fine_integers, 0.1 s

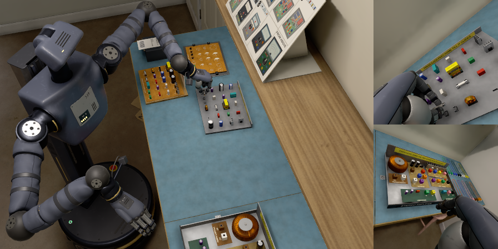R 544 -277 224, 0 0 -100, 100 0 0, 96, tips 15 -12 123, 21 106 124, 4 106 125, -13 107 122, -28 104 102. L 393 464 71, 0 0 -100, -73 -69 0, 0, tips 15 -38 124, 16 -54 125, 7 -43 68, -10 -41 61, -21 -40 54. Base. Camera 1069 -729 1486, -35 53 -77, 87 50 -6
54418,-27691,22424,-22209,-22214,10,9600,1496,-1203,12307,2111,10564,12424,395,10632,12533,-1254,10667,12163,-2815,10435,10223,39327,46358,7137,-28845,12409,70,0,1468,-3796,12362,1635,-5371,12520,661,-4324,6785,-971,-4050,6084,-2055,-3975,5438,0,0,0

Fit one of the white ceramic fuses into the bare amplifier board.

54397,-27694,22423,-22207,-22215,1,9600,1492,-1200,12307,2113,10562,12425,393,10631,12533,-1256,10666,12164,-2816,10434,10224,38969,46814,10524,-28791,12535,71,6,1595,-4943,11985,1818,-4225,12085,660,-4322,6566,-974,-4051,5842,-2059,-3961,5279,1,0,0
